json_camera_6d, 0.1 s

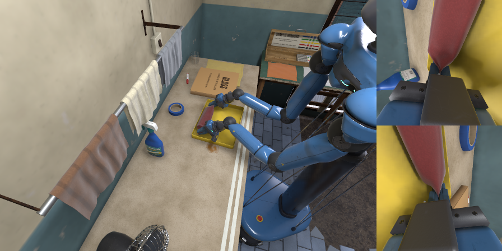R 163 -145 1427, -71 24 67, -62 -67 -41, 7. L 74 40 1265, -71 24 67, 62 67 41, 7. Base. Camera 1845, -1 -66 -75
{"right": {"position": [0.163, -0.145, 1.427], "rotation": [-0.346, 0.703, -0.621, -0.618, -0.669, -0.413], "gripper": 0.007}, "left": {"position": [0.074, 0.040, 1.265], "rotation": [0.347, -0.703, 0.620, 0.616, 0.670, 0.415], "gripper": 0.007}, "base": [0.000, 0.000, 0.000]}

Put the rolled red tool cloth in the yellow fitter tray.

{"right": {"position": [0.163, -0.142, 1.430], "rotation": [-0.346, 0.703, -0.621, -0.626, -0.666, -0.406], "gripper": 0.005}, "left": {"position": [0.075, 0.042, 1.270], "rotation": [0.347, -0.704, 0.620, 0.629, 0.665, 0.403], "gripper": 0.004}, "base": [0.000, 0.000, 0.000]}
